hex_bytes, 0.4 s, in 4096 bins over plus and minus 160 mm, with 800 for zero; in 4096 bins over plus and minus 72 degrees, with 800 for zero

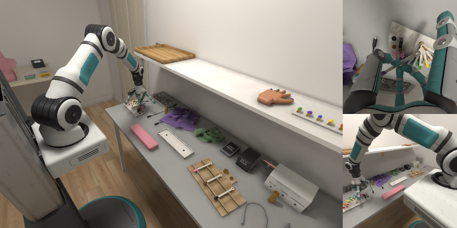R -212 639 1084, 1 100 6, -9 -6 99, 6, tips 0 -11 133, 104 -34 136, 7 9 134, -7 9 133, -107 -35 134. Base. Camera 745, 2 57 82, 100 -4 0

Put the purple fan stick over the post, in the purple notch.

91799F98685C829754FFF800800800800800800800800800800800800800800800800800800
